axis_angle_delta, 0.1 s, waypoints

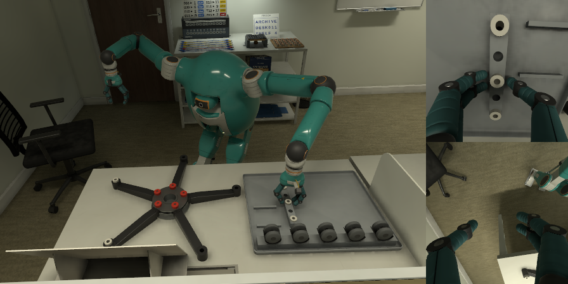R 284 -472 193, 1 0 -100, -35 94 0, 67, tips 0 -43 145, 12 41 147, -12 42 147. L 443 529 41, 1 0 -100, 48 -88 1, 33, tips 0 25 146, 12 -25 147, -12 -24 146. Base. Camera 1273 675 872, -72 -41 -56, -48 88 -3

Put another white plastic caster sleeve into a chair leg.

right position: 0.0 0.0 0.0; rotation: -0.10 -0.34 -0.93 0.7; gripper: 6.8; thumb: 0.0 0.0 0.0; index: 0.0 0.1 0.0; middle: 0.0 0.0 0.0
left position: 0.0 0.0 0.0; gripper: 2.6; thumb: 0.0 -0.5 0.0; index: 0.0 0.5 0.0; middle: 0.0 0.5 0.0
base: 0.0 0.0 0.0
